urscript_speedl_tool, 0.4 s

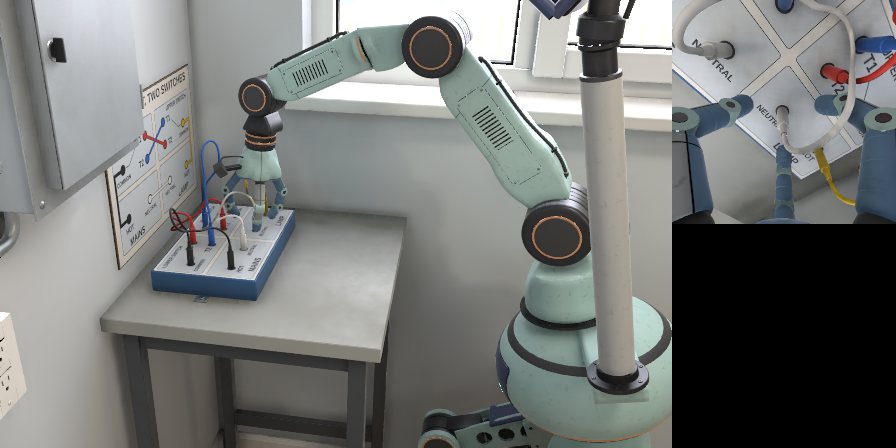R -157 593 1290, -10 99 -3, -20 1 98, 66, tips 0 -41 143, 35 21 143, -35 20 144. Base. Camera 1465, 1 43 90, 100 -1 0

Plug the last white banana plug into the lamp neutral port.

speedl(in_tool([-0.011, 0.008, -0.041, -0.05, 0.06, -0.01]), a=5)
rq_move(135)
set_thumb([0.000, 0.000, 0.000])
set_index([0.000, 0.000, 0.000])
set_middle([0.000, 0.000, 0.000])
set_base([0.000, 0.000, 0.000])
